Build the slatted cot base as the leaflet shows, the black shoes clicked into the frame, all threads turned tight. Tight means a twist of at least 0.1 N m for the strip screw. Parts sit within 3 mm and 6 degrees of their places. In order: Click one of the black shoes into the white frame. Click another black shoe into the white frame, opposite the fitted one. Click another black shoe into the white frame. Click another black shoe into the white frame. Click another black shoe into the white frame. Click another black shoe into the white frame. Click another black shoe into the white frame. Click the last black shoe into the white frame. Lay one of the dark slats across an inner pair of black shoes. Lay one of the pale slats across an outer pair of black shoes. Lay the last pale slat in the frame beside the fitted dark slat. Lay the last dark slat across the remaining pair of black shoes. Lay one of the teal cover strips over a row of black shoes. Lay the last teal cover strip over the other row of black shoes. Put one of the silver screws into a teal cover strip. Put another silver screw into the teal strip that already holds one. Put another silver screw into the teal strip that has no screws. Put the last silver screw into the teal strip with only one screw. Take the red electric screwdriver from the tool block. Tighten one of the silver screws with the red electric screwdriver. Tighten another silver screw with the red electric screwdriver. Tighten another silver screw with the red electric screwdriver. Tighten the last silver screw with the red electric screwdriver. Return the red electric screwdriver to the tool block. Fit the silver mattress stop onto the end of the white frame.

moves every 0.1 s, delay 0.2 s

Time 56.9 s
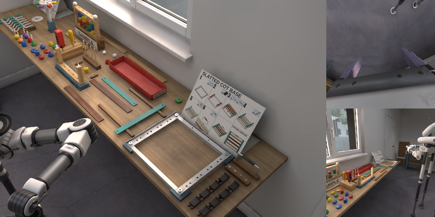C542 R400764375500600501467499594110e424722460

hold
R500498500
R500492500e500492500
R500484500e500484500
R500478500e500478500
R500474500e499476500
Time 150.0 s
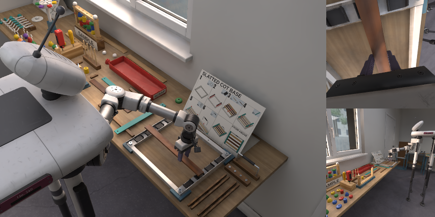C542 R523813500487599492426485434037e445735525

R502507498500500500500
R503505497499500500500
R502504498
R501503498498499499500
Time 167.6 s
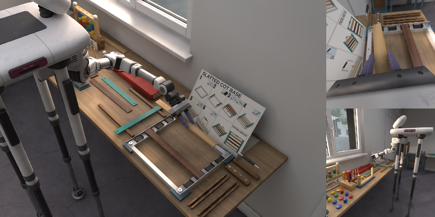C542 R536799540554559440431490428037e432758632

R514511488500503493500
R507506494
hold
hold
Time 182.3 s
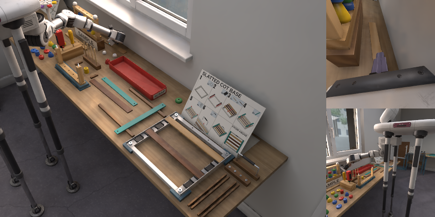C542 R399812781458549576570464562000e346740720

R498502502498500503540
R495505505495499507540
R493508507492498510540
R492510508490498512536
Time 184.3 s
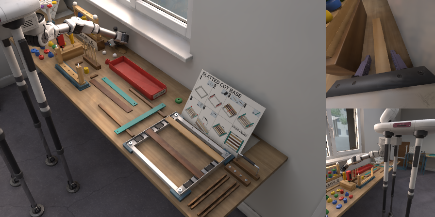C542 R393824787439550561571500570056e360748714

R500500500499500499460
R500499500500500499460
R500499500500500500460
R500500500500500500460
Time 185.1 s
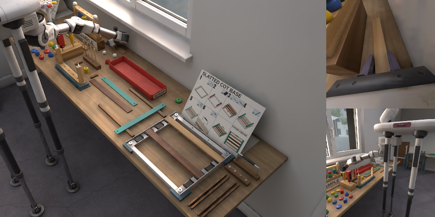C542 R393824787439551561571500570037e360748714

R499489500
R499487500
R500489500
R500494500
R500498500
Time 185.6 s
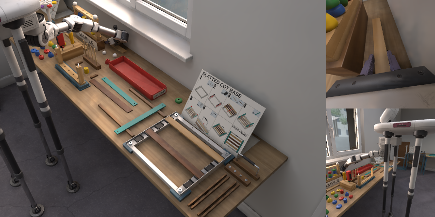C542 R393820787439551561571500570037e358745716

hold
hold
R501498500504501497500
R503496500507502494500
R505494498509502491500
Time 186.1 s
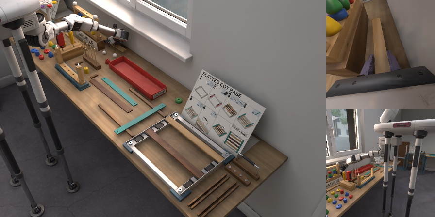C542 R393818787439551561571500570037e358744716

R507493494510502489500
R510491490510502488500
R513489486509503487500
R515485478505505488500
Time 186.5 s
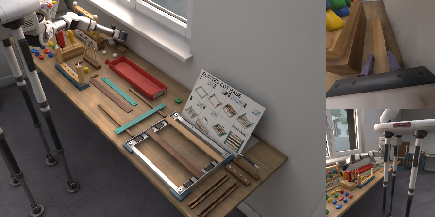C542 R396816785449549571572479566037e350741719

R515481470500507492500
R516477463495509497500
R516475459491512502500
R513474457487514506500
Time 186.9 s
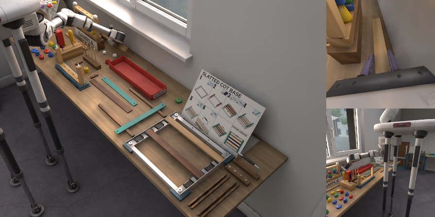C542 R402809774464553577573465559037e343735722

R510474456485516509500
R506474455484519510500
R503474455483522510500
R499475457483524509500
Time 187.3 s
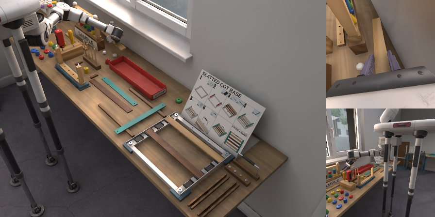C542 R407799758474563573585479548037e339727723

R496475459483526508500
R494475461484528507500
R493476463486529506500
R493477466488530505500
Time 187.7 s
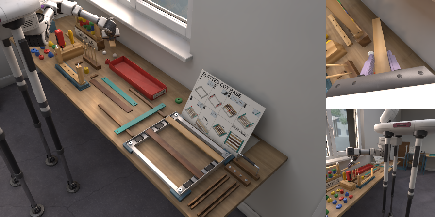C542 R407788739490578562598499517037e330716724

R493478468489529503500
R494480471491527502500e469484493
R495483475493524501500
R497487481495518500500
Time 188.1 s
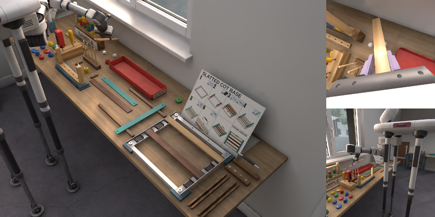C542 R405777724508588547596505474037e315707722

R498492488496511500500
R500496495498506500500
hold
R500500500
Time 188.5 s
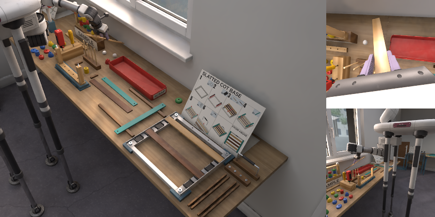C542 R403772715519591536586502449037e306704720

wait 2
B500499500
B499496500
B498493500
B498491500
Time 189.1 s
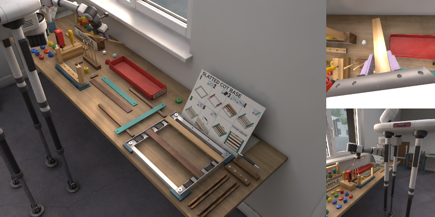C542 R403771715520591535585502447037e306704720

B498489500
B497486500
B496483500
B496481500
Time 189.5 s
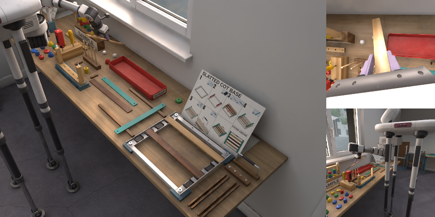C542 R405771712520591535585502447037e307704716

B495478500
B495476500
B495474500
B494472501
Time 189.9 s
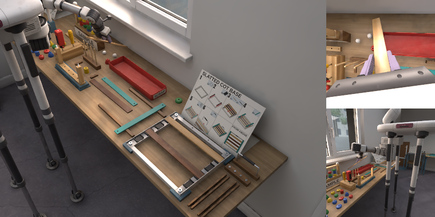C542 R409771704520591535585502447037e312704709

B493470501
B493468500
B493466500
B492464500
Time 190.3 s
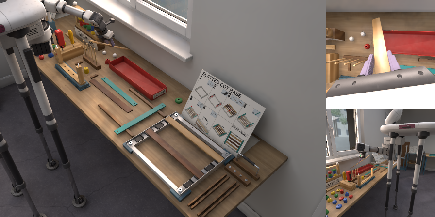C542 R415771694520591535585502447037e318704698

B492463500
B491462500
B491460501
B491458501
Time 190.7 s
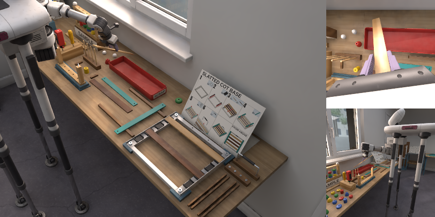C542 R423771680520591535585502447037e326704685

B491457500
B491457500
B491456500
B490455500
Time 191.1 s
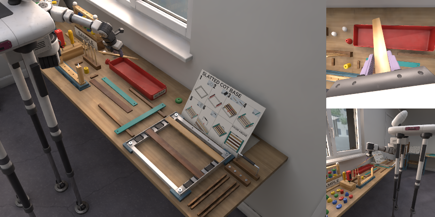C542 R432771664520591535585502447037e335704669

B490455500
B490455500
B490455501
B490454501
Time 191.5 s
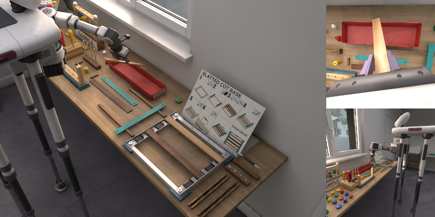C542 R442771647520591535585502447037e345704651

B490454500
B490455500
B490455500
B491456500
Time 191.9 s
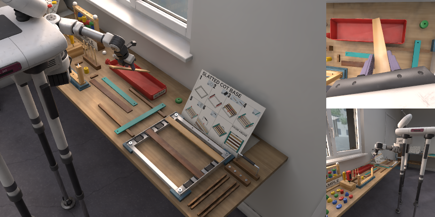C542 R452771630520591535585502447037e355704634

B491456500
B491457501
B491458501
B491460500
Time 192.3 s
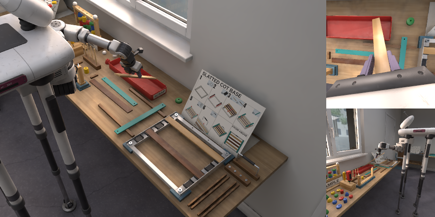C542 R464771610520591535585502447037e367704612

B491461500
B492462500
B492464500
B492466500
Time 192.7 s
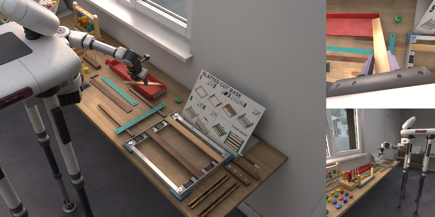C542 R472771597520591535585502447037e374704601

B493468501
B494469501
B494471500
B494473500
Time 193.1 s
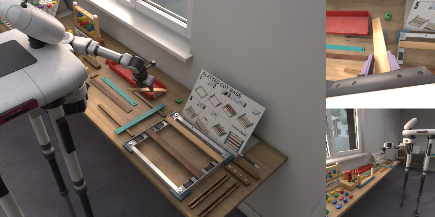C542 R479771584520591535585502447037e382704587

B494476500
B495478500
B496480500
B497483500
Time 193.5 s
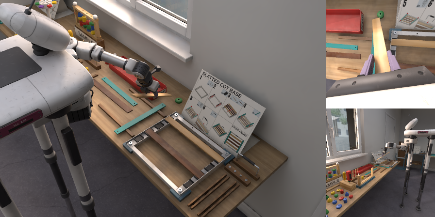C542 R485771573520591535585502447037e388704577

B497485500
B497488500
B497490500
B498493500
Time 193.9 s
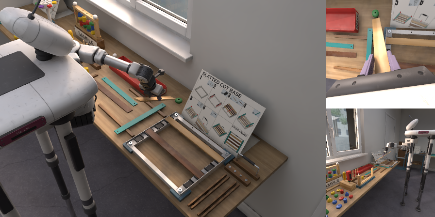C542 R490771566520591535585502447037e393704569

B499495500
hold
hold
hold
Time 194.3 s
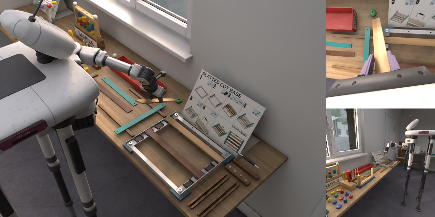C542 R491771563520591535585502447037e394704567

R499501494498506500500
R500503487496514500500
R501505481494522499500
R502506476493528497500
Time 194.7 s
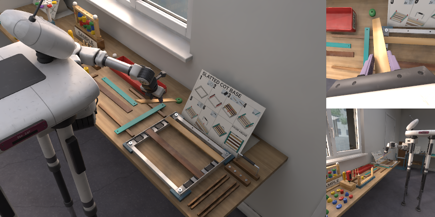C542 R491772561522592532581501442037e391705567

R502508472493532495500
R503509471493533493500
R503511470494534491500
R503513468495534489500
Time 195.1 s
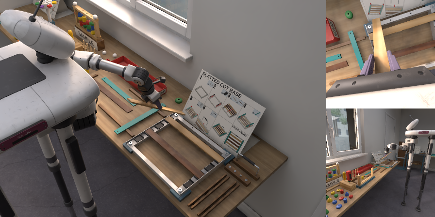C542 R492774552534593513555492417037e384711565

R502517466495534488500
R502521465496533487500
R502525465497532485500
R502528463497531483500
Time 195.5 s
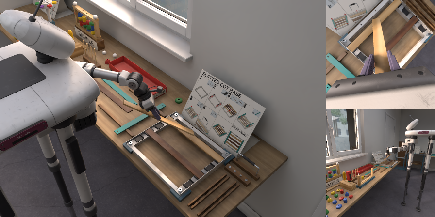C542 R493780538548586484504479402037e376725562

R503530461497530480500
R503532461498528478500
R502530464499524479500
R501526469499519481500
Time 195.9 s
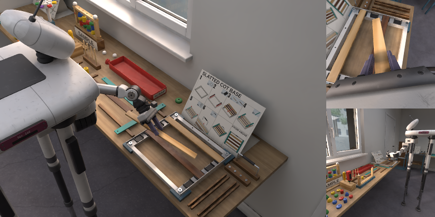C542 R495794519555568452449482416037e372752554

R501519478499513485500
R501512486500508489500
R500506492
hold
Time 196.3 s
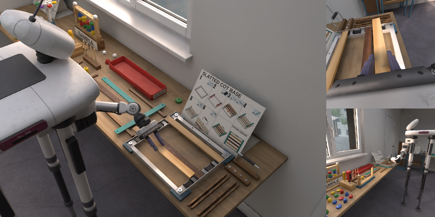C542 R496804508557553438428496431037e372764547

R499500500500500500500
R500500501
hold
R500500500
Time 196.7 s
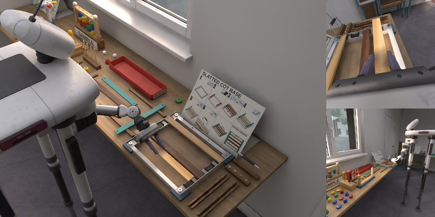C542 R496805506558551436426500433037e372767545

R500503499498500502500
R499506499497500505500e506502502
R499509499496501508500
R499510499495501509500
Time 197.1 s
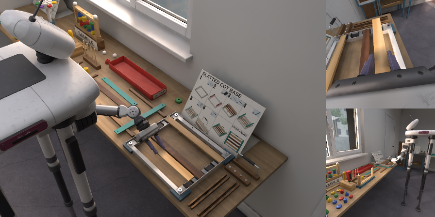C542 R496806506557551435426498433037e372767545

R500508499496500507500
R500506499497500505500
R500507499
R500509499
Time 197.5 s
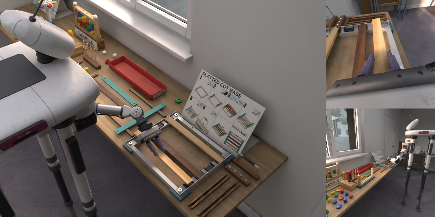C542 R496810505550553432426485434037e376767548

R502508498
R503505497
R502504497499500499500
R500505499498499498500
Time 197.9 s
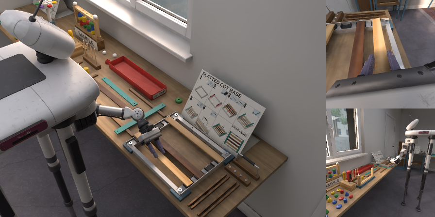C542 R496813505549553431426483435037e378768548

R500504499
R501503501499500499500
R502502503500500499500
R503502504501499498500
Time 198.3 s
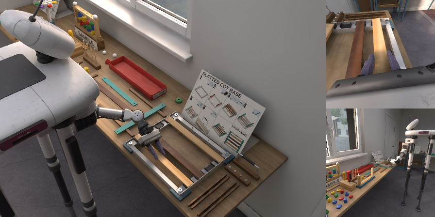C542 R496815504550551430426483435037e377770546

R502502503504499495500
R501503502507500492500
R500504501508500492500
R499505501506500493500
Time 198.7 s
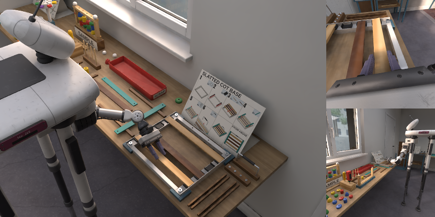C542 R497816505553550432426489434037e376771544

R499505501
R499505501e498504495
hold
hold
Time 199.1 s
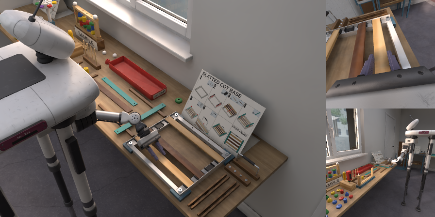C542 R497817505557550435425499434037e374772542

hold
R499503501
R499501501501500501517
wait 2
R499500500
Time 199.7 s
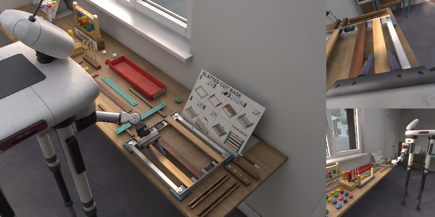C542 R497817505557550435425499434037e374772542

R499500500501500500500
R500500500
R500498500
R500489500
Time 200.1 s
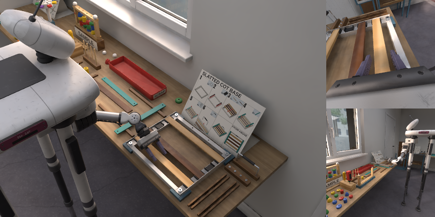C542 R496817505557550435425500434054e373772542

R498479504501500501500
R488479520505500504500
R478486538508500507497e486470511
R472493549510500509500e485468510
